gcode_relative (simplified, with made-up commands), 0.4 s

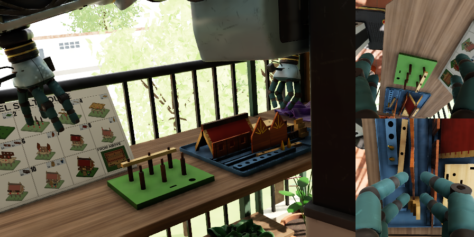R 308 -456 144, 5 25 -97, 98 -19 0, 16, tips 18 -16 131, 19 16 131, -19 16 131, -19 -16 131. L 423 276 258, 2 -21 -98, 100 7 0, 112, tips 19 66 131, 19 -66 131, -19 -66 131, -19 66 131. Base. Camera -298 556 398, 73 -65 -23, -68 -73 -11

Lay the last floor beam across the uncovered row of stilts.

T1 G91 G1 X-3.0 Y-6.3 Z-38.7 A0.4 B0.1 C-0.1 S15.8
T2 G91 G1 X0.3 Y-0.4 Z0.0 A0.0 B0.0 C0.0 S111.1
